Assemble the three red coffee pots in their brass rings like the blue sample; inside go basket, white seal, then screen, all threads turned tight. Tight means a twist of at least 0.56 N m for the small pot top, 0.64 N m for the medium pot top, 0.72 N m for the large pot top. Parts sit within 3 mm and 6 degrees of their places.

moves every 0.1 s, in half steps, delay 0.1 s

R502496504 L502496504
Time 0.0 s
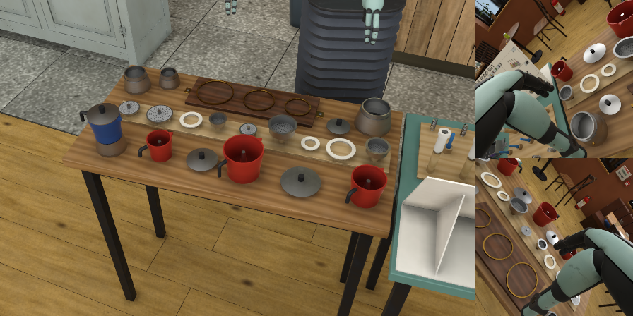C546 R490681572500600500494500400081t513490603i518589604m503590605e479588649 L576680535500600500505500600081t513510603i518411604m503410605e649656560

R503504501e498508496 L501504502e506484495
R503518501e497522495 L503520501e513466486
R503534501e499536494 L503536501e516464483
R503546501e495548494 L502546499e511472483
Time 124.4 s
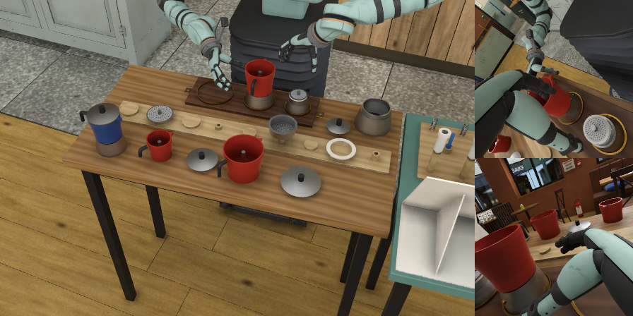C546 R491728550581544461460493409081t512485601i518593602m503593603e430724652 L541707532499600500584501446070t513498605i518419606m503413605e626644538

R441470498506490529500t500506502i500496502m500496502 L597512475499464498500
R430466495509492531500t500511503i500491503m500490502e401420458 L597512477501464498500t500505499i500497499
R426464494509492531500t500512503i500488503m500488502 L597514477501464498500
R426464494509490533500m500489501 L597514475500464500500
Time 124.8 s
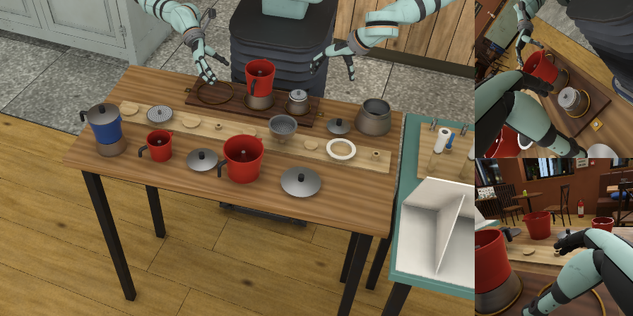C546 R476722549571563469468490406078t513494604i518585605m503585605e409707644 L562710526500600500596500472081t513512603i518411604m503409605e641642554

R426464494509490533500i500491500m500488500 L597516475500464500500
R428464495509490533500i500489500m500488500 L595520475499464498500
R428466495509490533500t500505500i500488500m500488500 L581524479499468498500
R426466494509492533500t500510500i500488500m500488500 L562532484499474498500
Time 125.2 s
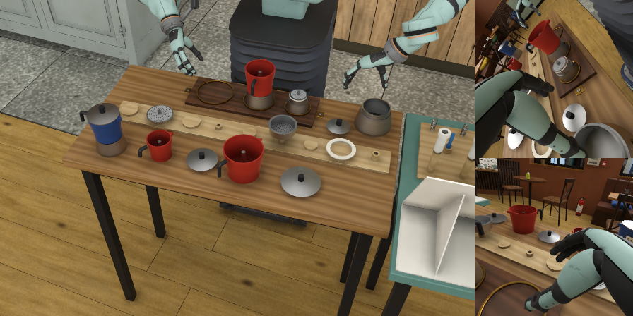C546 R459715548555581480478490403059t513499605i518571605m503570605e396680639 L582715520500600500600500498081t513512603i518411604m503409605e649640567

R426464494507492533500t500510500i500488500m500488500 L539532491499480498500
R427466494509490533500t500510500i500490500m500494500 L517518495
R428466496509490533500t500510500i500495500m500495500
R426466496509492533500t500510500i500497500
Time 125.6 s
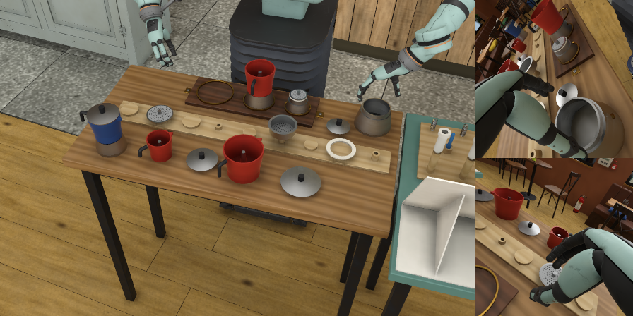C546 R442708547534593489488492401036t513512605i518559605m504560606e393659639 L588720519500600500600500507081t513512603i518411604m503409605e649640568

R426468496509492533500t500504500m500499500
R426470496509492533500t501508498i499493498m500496498
R431478497509492531500t500504500i500499500m500499500
R439494497508492529500t500507499i500497500m500498500
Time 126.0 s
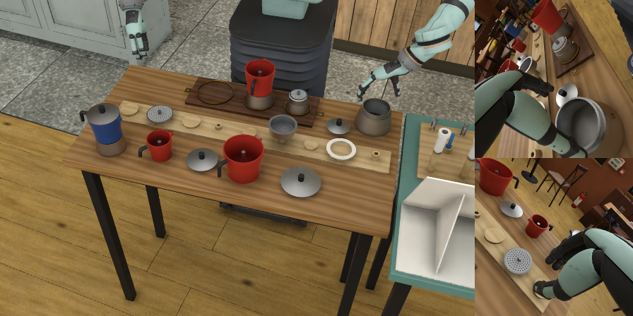C546 R426703546511599497495497400023t513520604i517555604m504557605e394650639 L588720519500600500600500507081t513512603i518411604m503409605e649640568

R454502499507494523500t500499501i500503501m500501501
R477502500503498512500t499500500m500501500
Rt500499500
hold
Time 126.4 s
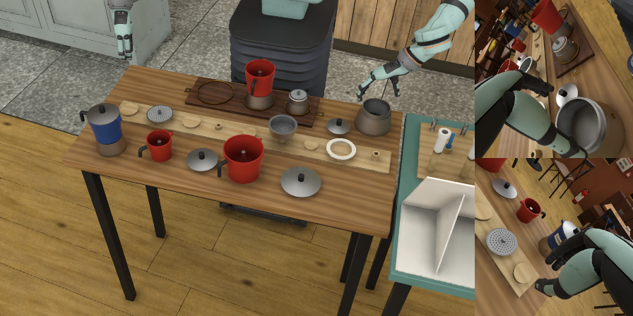C546 R419704545500600500498500400024t513521604i518557605m504558605e394651638 L588720519500600500600500507081t513512603i518411604m503409605e649640568

hold
hold
L502520501
L504540499501500502500
L502542499
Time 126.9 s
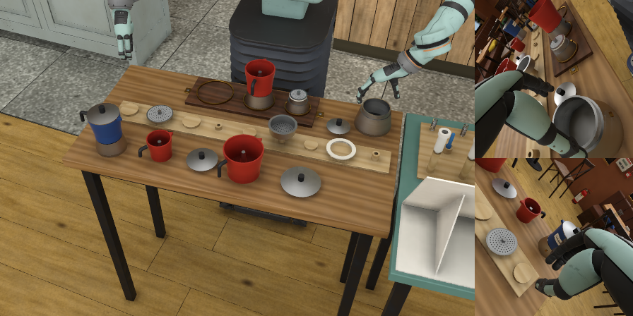C546 R419704545500600500498500400024t513521604i518557605m504558605e394651638 L588725518500600500600500507081t513512603i518411604m503409605e649642566

L501532502
L502516501
L501504502
hold
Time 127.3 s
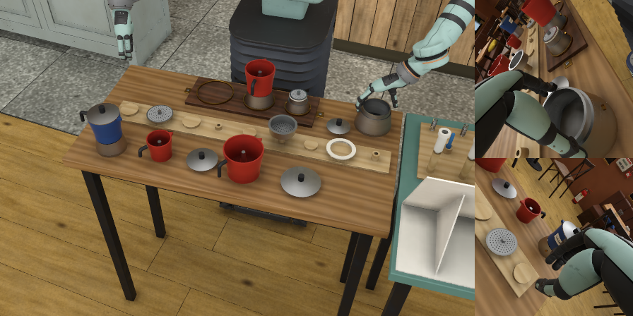C546 R419704545500600500498500400024t513521604i518557605m504558605e394651638 L588730518500600500600500507081t513512603i518411604m503409605e648644564

Lt500497501i500503501m500502501
Lt500491502i500505501m500508501
L501496502t500489501i500505500m500512500
Lt500493501i500502500m500505500
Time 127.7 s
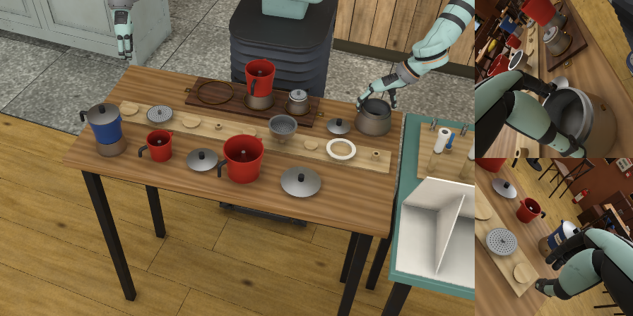C546 R419704545500600500498500400024t513521604i518557605m504558605e394651638 L588729518500600500600500507074t513504604i518417606m503418605e648644564

Lt500501500i500496499m500505500
Lt500493501i500499500m500501500
Lt500484502i500505501m500504500
Lt501477501i500511502m500506500
L501494502t500480501m500508500
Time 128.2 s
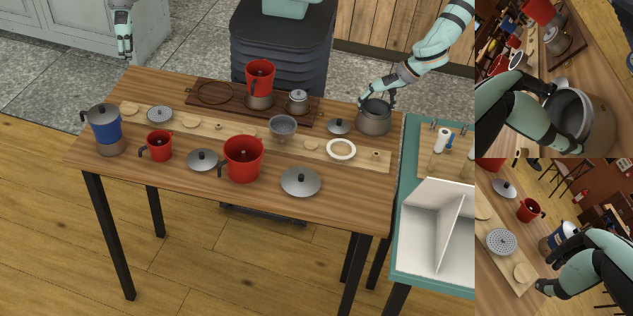C546 R419704545500600500498500400024t513521604i518557605m504558605e394651638 L588729518500600500600500507071t513501605i518417606m503418605e648644564

L499474502i500510502
L498448501m501509500
L499424502
L497408505i499511502
